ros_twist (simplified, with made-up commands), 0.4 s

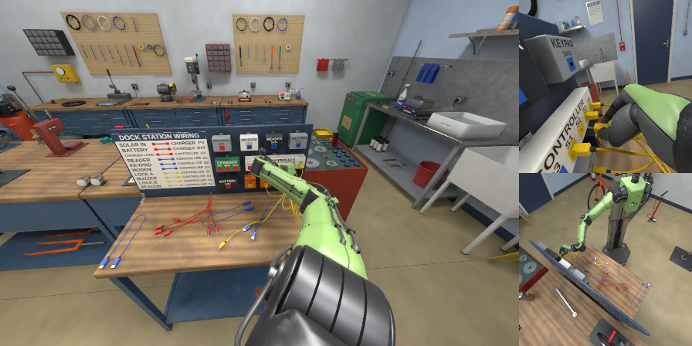R 332 -768 216, 19 -71 -68, -92 -37 13, 0, tips 14 37 123, 16 59 125, 6 46 62, -10 44 55. Base. Head -60 36. Camera 94 -76 714, 41 -70 -58, -86 -50 0

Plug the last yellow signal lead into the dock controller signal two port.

twist: {linear: {x: 0.014, y: -0.015, z: 0.004}, angular: {x: 0.04, y: 0.14, z: 0.19}}
gripper: {position: 0.000}
thumb: {thumb_x: -0.005, thumb_y: -0.023, thumb_z: 0.013}
index: {index_x: -0.006, index_y: 0.025, index_z: 0.015}
middle: {middle_x: 0.000, middle_y: 0.000, middle_z: 0.004}
ring: {ring_x: 0.000, ring_y: 0.000, ring_z: 0.000}
cmd_vel: {linear: {x: 0.000, y: 0.000}, angular: {z: 0.000}}
head: {pan: 0.00, tilt: 0.00}
